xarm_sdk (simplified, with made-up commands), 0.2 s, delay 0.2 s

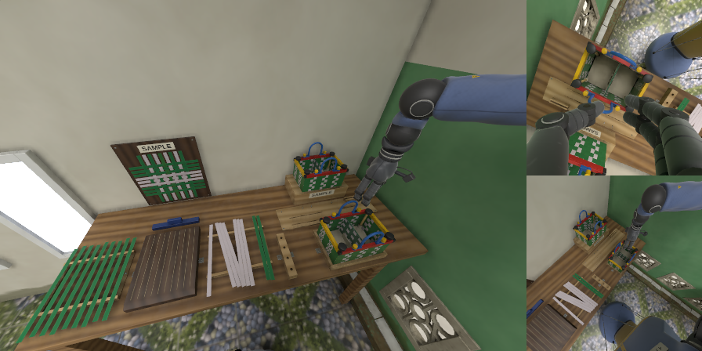R 610 -381 340, 0 0 -100, -61 79 0, 32, tips 0 -28 177, 15 26 178, -15 26 178. Base. Camera 141 -6 830, 76 3 -65, 4 -100 -1
arm.set_servo_cartesian([610.3, -380.6, 340.3, 179.9, -0.1, -142.3])
arm.set_gripper_position(178)
arm.move_thumb(0.0, -28.1, 176.5)
arm.move_index(15.2, 26.4, 178.3)
arm.move_middle(-15.2, 26.3, 178.3)
base.move(0.0, 0.0, 0.0)

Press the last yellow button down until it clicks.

arm.set_servo_cartesian([652.4, -384.5, 368.3, 179.9, -0.1, -158.7])
arm.set_gripper_position(177)
arm.move_thumb(0.0, -28.2, 176.5)
arm.move_index(15.2, 26.5, 178.3)
arm.move_middle(-15.2, 26.4, 178.3)
